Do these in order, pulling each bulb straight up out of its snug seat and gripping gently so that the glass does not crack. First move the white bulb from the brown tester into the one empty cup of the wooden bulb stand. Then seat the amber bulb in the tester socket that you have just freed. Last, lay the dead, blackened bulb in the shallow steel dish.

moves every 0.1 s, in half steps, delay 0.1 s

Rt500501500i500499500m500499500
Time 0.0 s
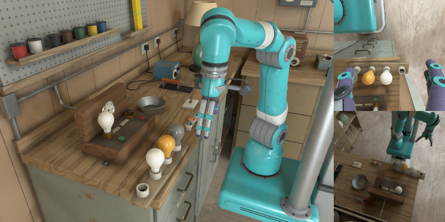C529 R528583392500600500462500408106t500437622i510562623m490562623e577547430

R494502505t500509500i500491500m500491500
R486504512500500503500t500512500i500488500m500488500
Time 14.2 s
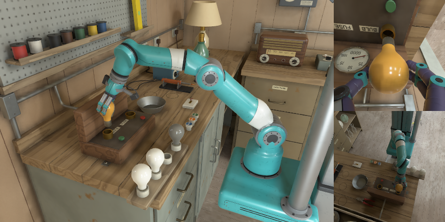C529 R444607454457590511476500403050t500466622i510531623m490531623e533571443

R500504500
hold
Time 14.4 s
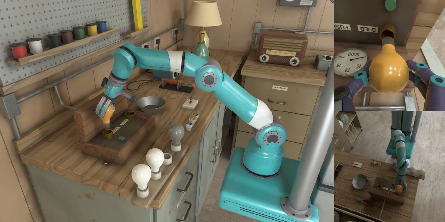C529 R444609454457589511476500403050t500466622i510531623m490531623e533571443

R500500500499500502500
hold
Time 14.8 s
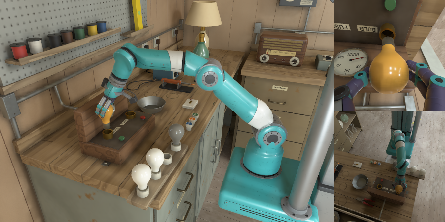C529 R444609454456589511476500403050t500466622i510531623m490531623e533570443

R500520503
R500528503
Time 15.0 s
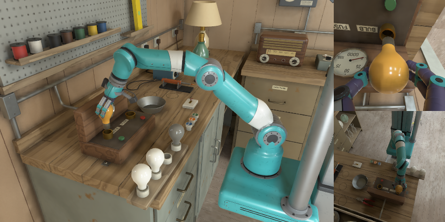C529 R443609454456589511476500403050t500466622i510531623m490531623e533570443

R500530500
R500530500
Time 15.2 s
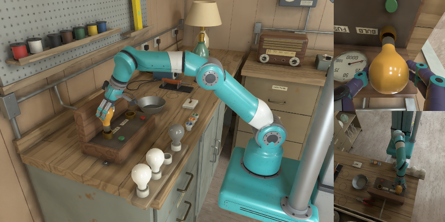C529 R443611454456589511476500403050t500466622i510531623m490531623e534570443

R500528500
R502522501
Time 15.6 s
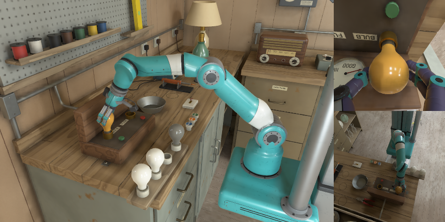C529 R444618455456589511476500403050t500466622i510531623m490531623e534569443

hold
hold
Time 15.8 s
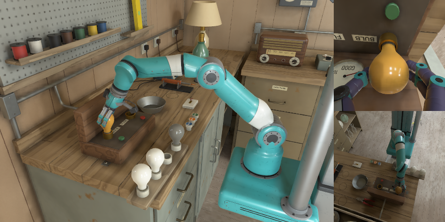C529 R443619455456589511476500403050t500466622i510531623m490531623e534569443

Rt500504500i500497500m500497500
R500498500t500501500i500499500m500499500
Rt500499500i500502500m500502500
R503496500t500497500i500503500m500503500
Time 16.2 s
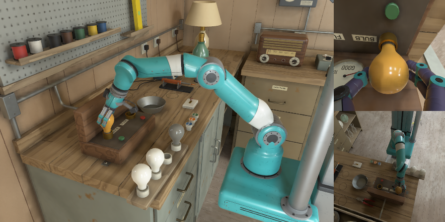C529 R443619454456589511476500403052t500465622i510532623m490532623e534569443

R506488499t500496500i500504500m500504500
R512476497t500492500i500508500m500508500
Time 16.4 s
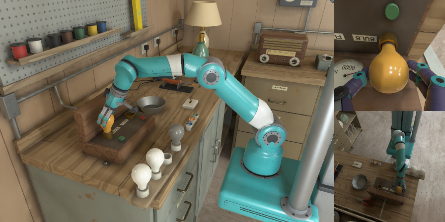C529 R444618454456589511476500403055t500464622i510533623m490533623e534569443

R526456495t500491500i500511500m500511500
R543442492
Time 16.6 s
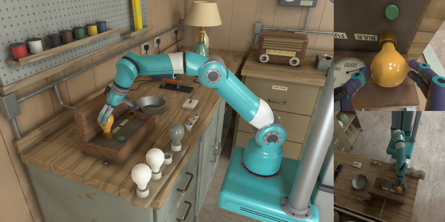C529 R445616454456589511476500403061t500461622i510536623m490536623e535568443

R570450492
R594474495502498501500
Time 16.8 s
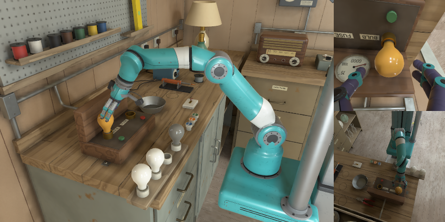C529 R450609453455589511476500403074t500455622i510543623m490543623e540564443

R608496495502496501500
R611510495502496501500i500501500m500501500
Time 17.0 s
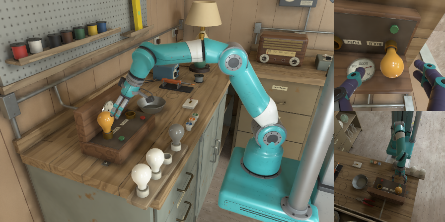C529 R458607453455589511477500403075t500454622i510544623m490544623e549557442

R611518495500496500500
R612518496500496500500
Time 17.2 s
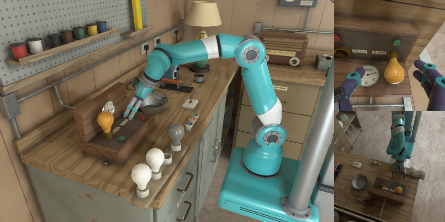C529 R472608452453588511479500402076t500454622i510545623m490545623e561551441

R612518496500496500500
R611518498500496500500
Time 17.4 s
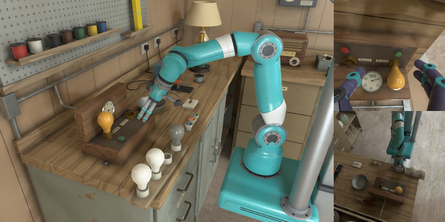C529 R484610451452587510480500402076t500454622i510545623m490545623e572548440

R611518498500496500500
R610518496500496500500
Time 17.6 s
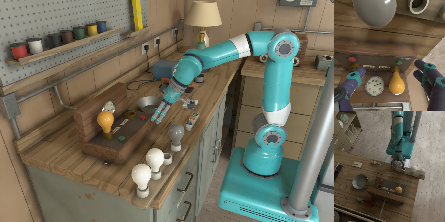C529 R495612451451587509482500402076t500454622i510545623m490545623e583546440

R602518496500496500500
R590518497
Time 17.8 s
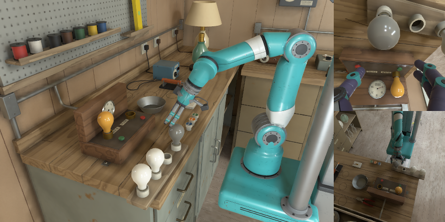C529 R506614450450586508483500401076t500454622i510545623m490545623e595546438

R554520500501498498500
R522522501
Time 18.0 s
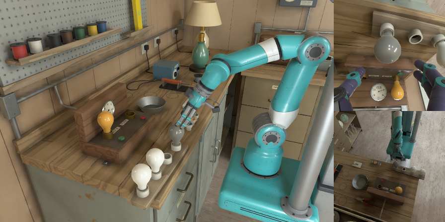C529 R515615450450586508484500401076t500454622i510545623m490545623e604548437

R502516501
hold
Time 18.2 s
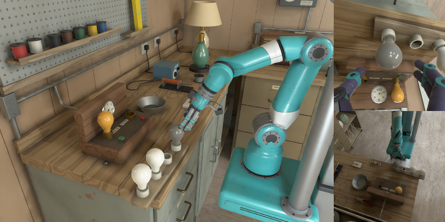C529 R516618450450586508484500401076t500454622i510545623m490545623e606548436

hold
hold
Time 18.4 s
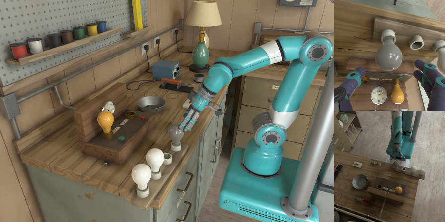C529 R516618450451587508484500401076t500454622i510545623m490545623e606548437

R493510500t500504500i500496500m500495500
R486524502t500505500i500495500
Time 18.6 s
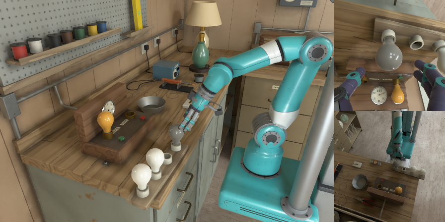C529 R516618450451587508484500401076t500454622i510545623m490545623e606548437

R475542504i500495500m500495500
R469552505i500495500m500495500
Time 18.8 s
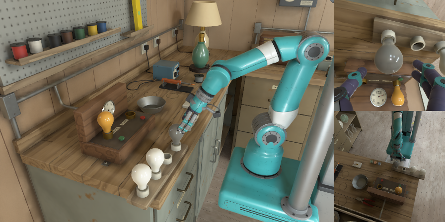C529 R514621451451587508484501401069t500458622i510541623m490541623e604548437

R475546504t500502500i500496500
R483532503
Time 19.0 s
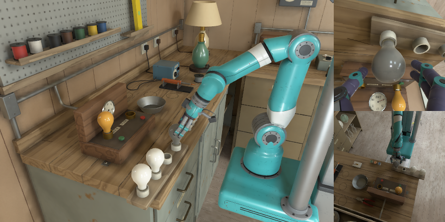C529 R511626451451587508484501401066t500459622i510540623m490539623e597547438

R492516501t500503500
Rt500500499i500498500m500498500
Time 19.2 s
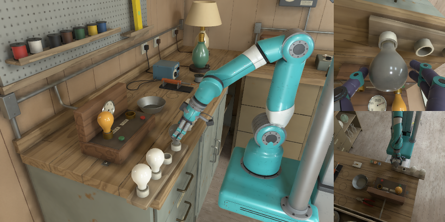C529 R509630451451587508484500401063t500460622i510537623m490537623e593546438

Rt500504500i500495500m500495500
Rt500499500i500499500m500499500
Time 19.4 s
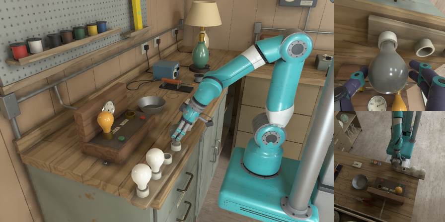C529 R509630451451587508484500401061t500461622i510537623m490537623e592546439

Rt500504500i500496500m500496500
Rt500504500i500495500m500495500
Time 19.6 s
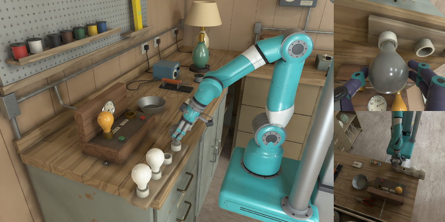C529 R509630451451587508484500401058t500462622i510535623m490535623e593546438

Rt500505500
Rt500501500i500495500m500495500
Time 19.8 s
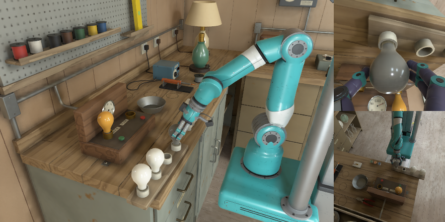C529 R509630451451587508484500401055t500464622i510533623m490533623e593546438

Rt500501500i500499500m500499500
Rt500506500i500497500m500497500
R500498500t500509499i500496499m500496499
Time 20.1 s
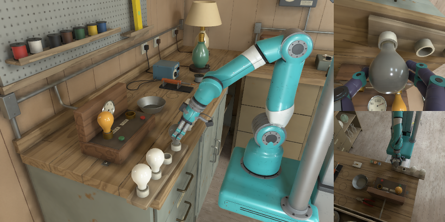C529 R509630451451587508484500401053t500463622i510531623m490531623e593546438

R500488500i500495499
R500472500t500508499i500494499m500494499
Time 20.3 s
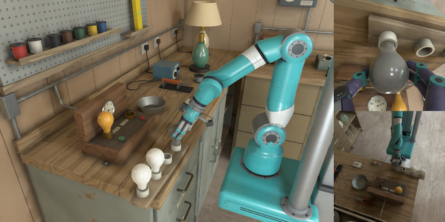C529 R509630451451587508484500401052t500465622i510532623m490531623e593546438

R500450500497502500500
R499432502494508501500
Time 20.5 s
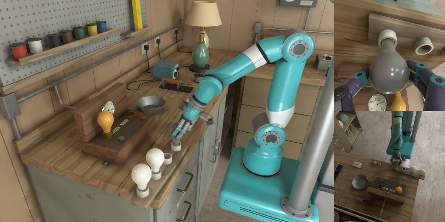C529 R509627451451587508484501401051t500465622i510532623m490531623e594546438

R496428512483532503500
R491434528471558506500
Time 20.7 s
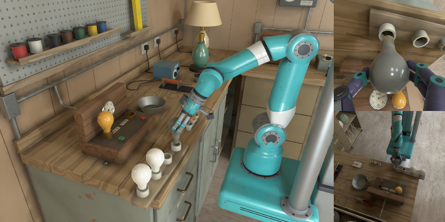C529 R509621451451587508482499402051t500465622i510532623m490531623e598547438

R482460559460580510500
R473490584456592512500
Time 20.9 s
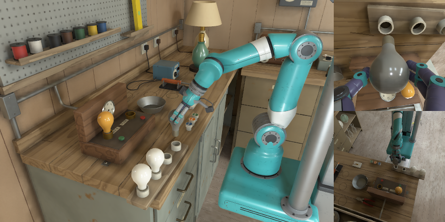C529 R509615453451587509470492405051t500465622i510532623m490531623e599547437

R469506599455596514500
R467508602457596515500
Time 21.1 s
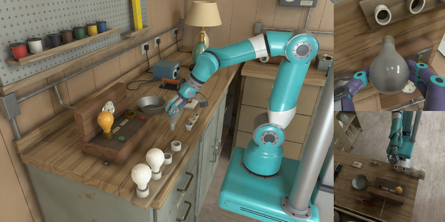C529 R506612462450586511437473427051t500465622i510532623m490531623e595546437

R468508603458598516500
R470508602459598519500
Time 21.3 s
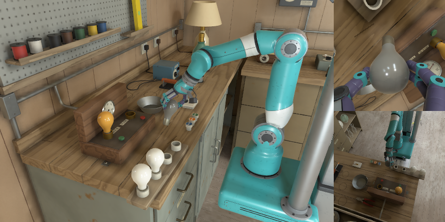C529 R502612472450586514419460457051t500465622i510532623m490531623e589546439

R470508602459596522500
R470508602459596522500
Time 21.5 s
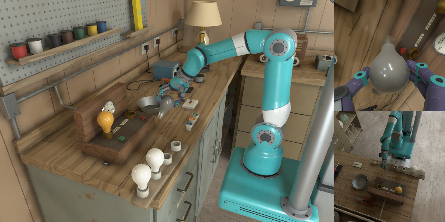C529 R499613483451585519413451494051t500465622i510532623m490531623e583546442

R468510603459596525500
R467510602461596526500
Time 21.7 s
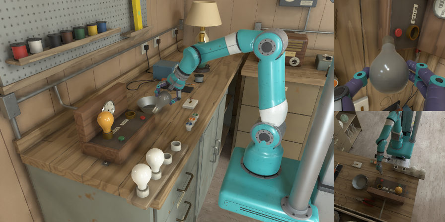C529 R497614491451585521418447521051t500465622i510532623m490531623e577547447

R467508602460596527500
R467508602461596529500
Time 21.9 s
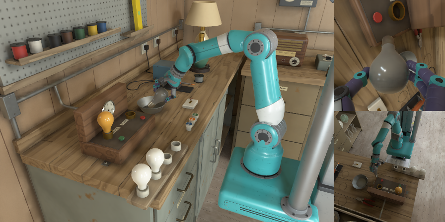C529 R493615504453584526442448562051t500465622i510531623m490531623e571549452

R467508602462596531500
R469510599463594533500
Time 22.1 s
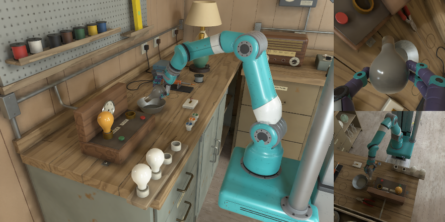C529 R490615512454584529464452580051t500465622i510531623m490531623e565552458

R471518593465592534500
R474534583465588534500
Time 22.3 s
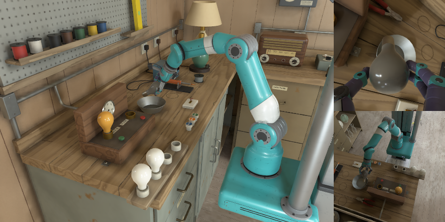C529 R486616525456583534507466594051t500465622i510531623m490531623e560556463

R480556560469576532500
R488572536475562527500
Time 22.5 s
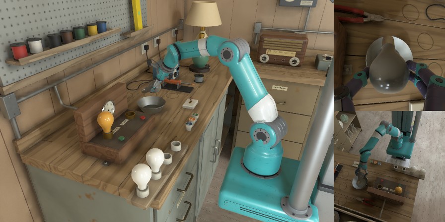C529 R484619534457583537539480590051t500465622i510531623m490531623e556560469

R494564515484540518500
R496544505492522511500
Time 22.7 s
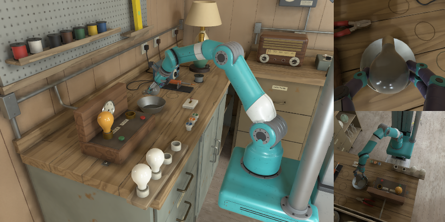C529 R483627538458582538560494579051t500465622i510531623m490531623e553564472

R500522500496510505500
hold
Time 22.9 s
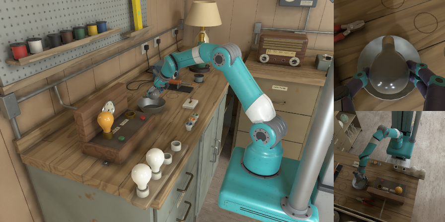C529 R482631539458582539567499574051t500465622i510531623m490531623e552565473

hold
hold
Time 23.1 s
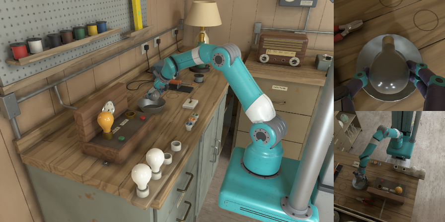C529 R482632539458582539569500573051t500465622i510531623m490531623e552565473

R498512499
R498526496
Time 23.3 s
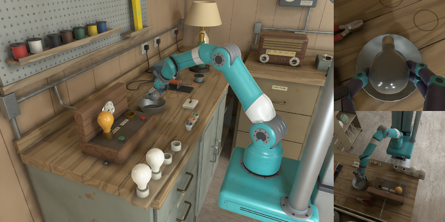C529 R482632539458582539569500573051t500465622i510531623m490531623e552565473

R498538496
R500540497
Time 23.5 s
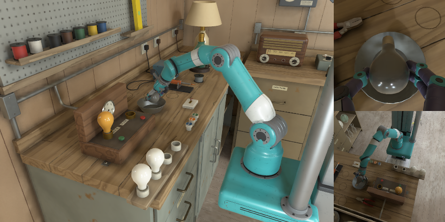C529 R482636538458582539569500573051t500465622i510531623m490531623e551566474

R501534496
R504524495
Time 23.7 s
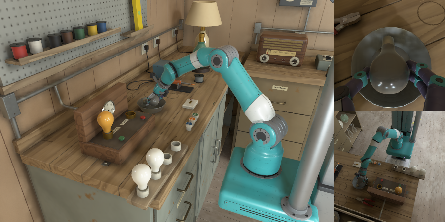C529 R482640538458582539568500573051t500465622i510531623m490531623e550567474

R506518495
R506516495
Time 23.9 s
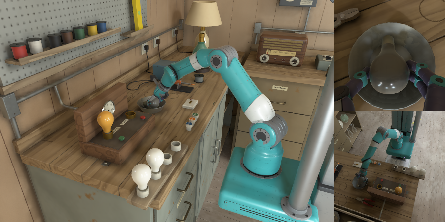C529 R482642538458582539568500573051t500465622i510531623m490531623e550567475

R506514495
R504512495
